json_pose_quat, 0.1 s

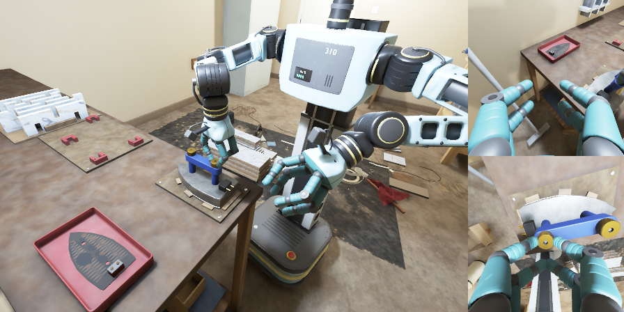R 511 -28 124, -12 0 -99, -2 -100 0, 18, tips 19 -18 130, 19 17 130, -19 5 125, -19 -5 125. L 563 200 180, 72 -39 -57, -48 -88 0, 39, tips 19 28 131, 19 -28 131, -19 -28 131, -19 28 131. Base. Camera 866 359 491, -60 -57 -57, -71 70 5
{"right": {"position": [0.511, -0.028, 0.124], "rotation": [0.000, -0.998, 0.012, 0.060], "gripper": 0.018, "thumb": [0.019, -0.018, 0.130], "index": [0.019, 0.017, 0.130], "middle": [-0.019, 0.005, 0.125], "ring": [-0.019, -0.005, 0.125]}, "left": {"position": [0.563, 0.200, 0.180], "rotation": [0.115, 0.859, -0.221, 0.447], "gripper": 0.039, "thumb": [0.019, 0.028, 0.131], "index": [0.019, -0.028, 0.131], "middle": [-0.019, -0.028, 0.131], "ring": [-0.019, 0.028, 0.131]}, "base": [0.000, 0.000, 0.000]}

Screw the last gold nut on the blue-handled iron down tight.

{"right": {"position": [0.512, -0.023, 0.124], "rotation": [0.009, -0.985, 0.163, 0.060], "gripper": 0.003, "thumb": [0.019, 0.007, 0.118], "index": [0.019, -0.020, 0.108], "middle": [-0.019, -0.015, 0.112], "ring": [-0.019, 0.016, 0.112]}, "left": {"position": [0.563, 0.200, 0.179]}}
